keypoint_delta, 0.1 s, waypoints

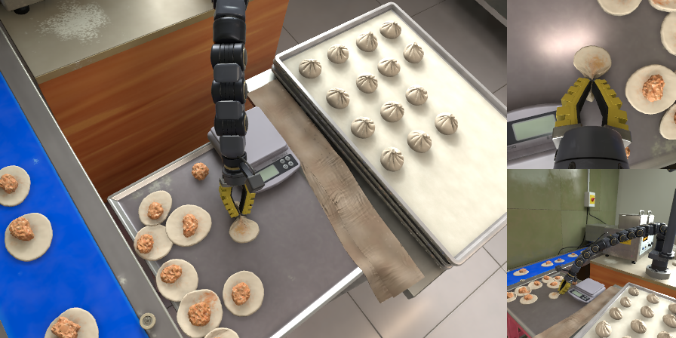R 71 747 304, 17 80 -57, -96 0 -28, 0. Camera 761, 12 88 46, 99 -13 0

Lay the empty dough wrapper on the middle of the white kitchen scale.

R500485500499500500499500500
